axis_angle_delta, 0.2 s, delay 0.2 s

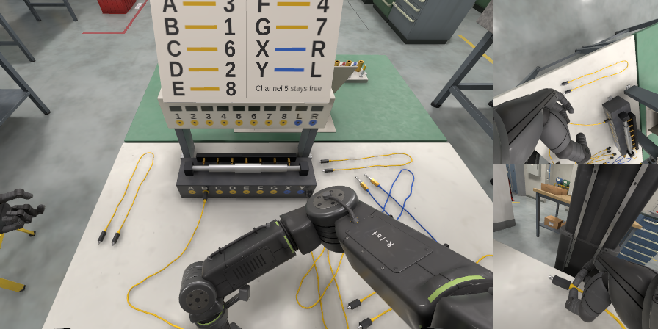R 112 13 26, 0 -40 -91, -100 1 -1, 0, tips 15 29 90, 16 43 91, 6 38 53, -8 34 48, -18 34 44. L 363 442 236, 36 -92 -16, -1 -17 98, 23, tips 13 -15 90, 14 -64 91, 5 -36 63, -8 -34 56, -18 -33 50. Base. Head 0 53. Camera 127 3 676, 61 0 -80, 0 -100 0

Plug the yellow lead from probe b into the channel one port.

right position: 0.7 0.4 5.2; rotation: 0.22 -0.58 0.78 4.2; thumb: 0.1 0.7 -0.3; index: 0.1 -0.6 -0.4; middle: 0.0 0.0 0.0; ring: 0.0 0.1 -0.1; little: 0.0 0.1 -0.1
left position: 0.0 0.0 0.0; gripper: 2.3; thumb: 0.1 0.0 0.0; index: 0.0 0.0 0.0; middle: 0.0 0.0 0.0; ring: 0.0 0.0 -0.1; little: 0.0 0.0 0.0
